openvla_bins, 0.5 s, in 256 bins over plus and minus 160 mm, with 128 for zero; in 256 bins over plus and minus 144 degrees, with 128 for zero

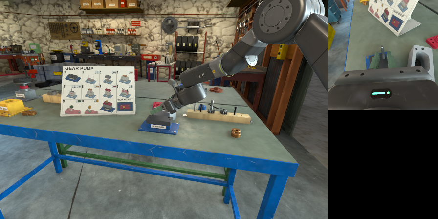R -48 7 791, -81 35 47, 37 -32 87, 22. Base. Camera 367, 2 -93 -36

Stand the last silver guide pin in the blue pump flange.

152 61 116 127 131 126 50 128 128 128
